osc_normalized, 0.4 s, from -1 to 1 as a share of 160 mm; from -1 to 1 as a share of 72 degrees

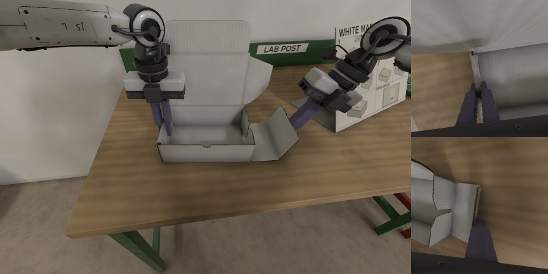R 506 -228 49, 1 41 -91, 0 -91 -41, 0. L 514 115 46, 0 1 -100, 0 -100 -1, 9. Base. Head 0 45. Camera 151 0 383, 71 0 -71, 0 -100 0

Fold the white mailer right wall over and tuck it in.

[-0.012, 0.119, 0.203, 0.048, -0.174, -0.088, 0.20, 0.000, 0.000, 0.000, 0.000, 0.000, 0.000, 0.90, 0.000, 0.000, 0.000, 0.000, 0.000]
